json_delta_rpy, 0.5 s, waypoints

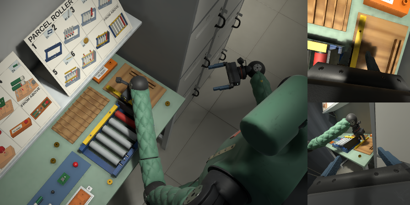R 422 -387 197, 64 75 -19, 76 -65 -2, 110. L 722 -81 58, 38 4 -92, 11 -99 0, 42. Base. Camera 129 505 1742, 25 -35 -90, -75 -66 5

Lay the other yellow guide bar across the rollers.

{"right": {"position": {"x": -0.3, "y": 0.2, "z": 0.2}}, "left": {"position": {"x": 11.6, "y": 1.3, "z": -29.6}, "rotation": {"roll": 0.0, "pitch": -0.1, "yaw": 0.0}}, "base": {"forward": 0.0, "left": -0.1, "turn_left": 0.0}}
